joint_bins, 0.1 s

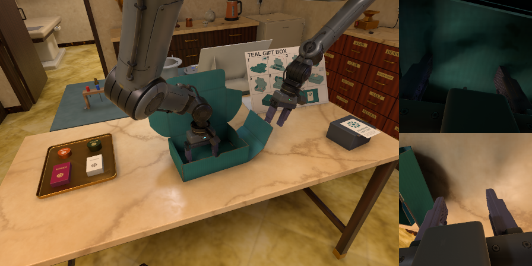R joints -5 67 -63 108 -15 -21 113, 186 -273 887, 14 33 -93, -34 -87 -36, 60. L joints 26 11 -76 66 -48 -51 94, 303 19 815, 0 0 -100, -37 -93 0, 94. Torso joints 673. Base. Camera -209 485 1402, 61 -55 -57, -69 -72 -4

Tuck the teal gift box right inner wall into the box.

128 128 128 128 128 128 128 162 128 128 128 128 128 128 128 254 128 128 128 128
